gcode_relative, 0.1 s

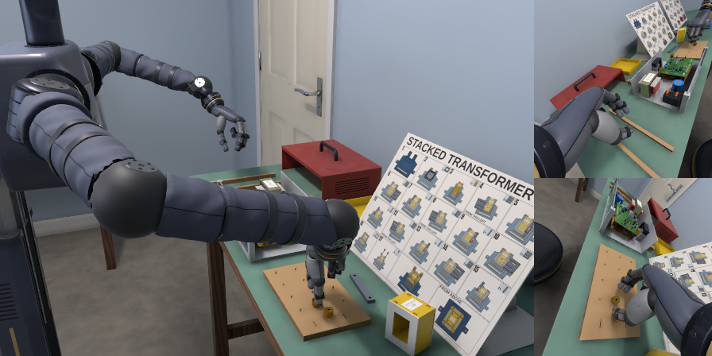R 510 -359 867, 0 0 -100, 25 97 0, 36, tips 14 21 124, 24 72 125, 6 72 125, -10 40 66, -21 39 59. L 467 298 953, -8 -39 -92, -86 49 -14, 22, tips 14 -28 124, 24 -65 125, 6 -65 125, -10 -41 66, -22 -39 60. Base. Camera 244 -1076 1397, 22 90 -37, 97 -24 -2

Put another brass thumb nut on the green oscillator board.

T1 G91 G1 X0.2 Y-0.1 Z-2.9 A0.0 B0.0 C0.0 S33.8
T1 M100 (thumb) 0.4 2.0 0.0
T1 M100 (index) 0.0 -2.0 0.0
T1 M100 (middle) -0.3 -3.1 0.0
T2 G91 G1 X0.0 Y0.0 Z0.0 A0.0 B0.0 C0.0 S21.7
